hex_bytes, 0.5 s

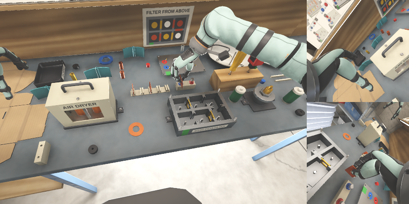R 113 397 400, 11 99 0, -97 10 -21, 0, tips 13 34 104, 20 46 105, 5 45 105. L -327 273 261, 0 100 0, 17 0 -99, 81, tips 13 10 103, 18 -89 104, 3 -90 105. Base. Head -10 46. Camera 1348, 2 81 59, 100 -3 0

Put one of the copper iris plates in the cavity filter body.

B7E4D88CDA0585D775FFF8008008008008008007FE81080B8058027FE800800800000800800800800800800800800800800800800800800
